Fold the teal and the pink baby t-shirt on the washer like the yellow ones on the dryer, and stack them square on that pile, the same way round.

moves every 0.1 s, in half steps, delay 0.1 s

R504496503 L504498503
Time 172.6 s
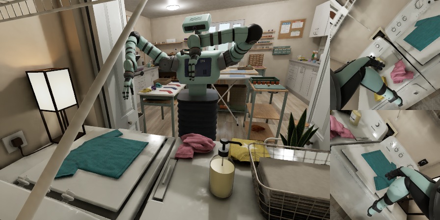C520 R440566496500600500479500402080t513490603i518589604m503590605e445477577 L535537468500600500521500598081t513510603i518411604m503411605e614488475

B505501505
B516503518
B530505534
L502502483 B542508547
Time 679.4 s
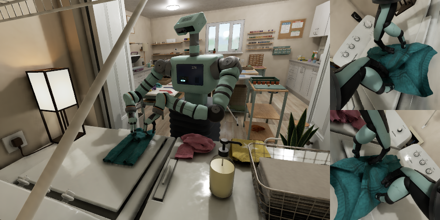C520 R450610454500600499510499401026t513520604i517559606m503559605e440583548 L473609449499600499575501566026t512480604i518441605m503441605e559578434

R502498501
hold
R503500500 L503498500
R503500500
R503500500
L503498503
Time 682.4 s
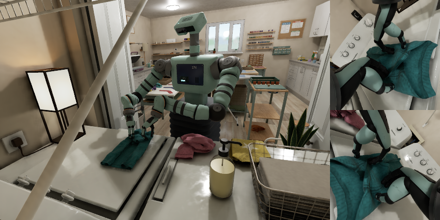C520 R449611447500600499510499401026t513520604i518558605m503559605e441583542 L471611442499600499575502566025t512480604i518442605m504442605e559576432

R499500489 L502500488
R499500489 L502502488i500499500
R499500489m500502501 L499502489
R499500489 L499500489m500498500
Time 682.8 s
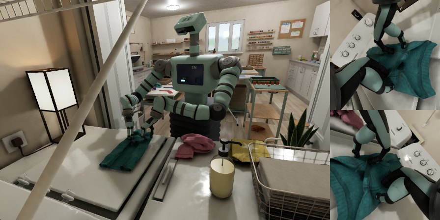C520 R448611445500600499510499401026t513520604i518559605m503559605e441582539 L471611440499600499575502566026t512480604i517442605m503442605e560576431

R499500489i499502501 L499500489m500498501
R499500492 L500502490i501499501m500497501
hold
hold
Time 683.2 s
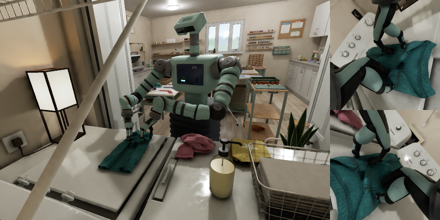C520 R447611442500600498510499401027t513520604i517559606m503559605e441582537 L470611437499600499575502566026t512480604i517441605m503442605e559575431

Lt501500500
Li500498500
R500494500t500495500i501507499m500507500 L503496500t500506501i500492500m500491501
R500486500500500500500t500493500i501510499m500510500 L503486500t500507500i500490499m500489500
R500476503497500500500t500494500i501509499m500509499 L504478501t500506500i500490499m500490500
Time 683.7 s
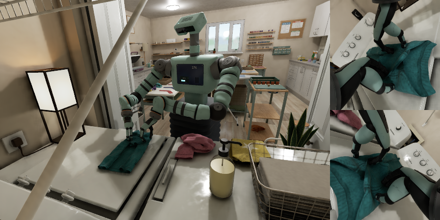C520 R447611442500600499510499401032t513518604i517562605m503563606e441582537 L470611437499600499575502566033t513482605i518437606m503437606e560575431

R501470506i500503500m500503500 L505470504499500502500i500497500m500496500
R504472508498500499500i500498500m500498500 L507470508497500503500i500501500m500502500
R502478510498500499500 L508478509i500503500
R505484517 L511486514m500503500
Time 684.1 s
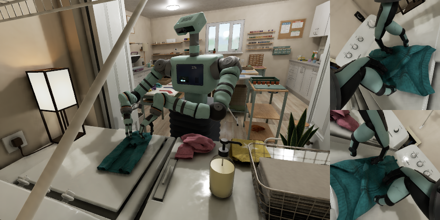C520 R447606443500600497510497401041t513513604i518567605m503567605e439580538 L471606438498600498575503566042t513487604i518433605m503432605e560574430

R507492526 L514492521499502502500
R508496535497498500500 L515494533
R512496543 L518496541
R513496547500498500500 L518498545500502500500
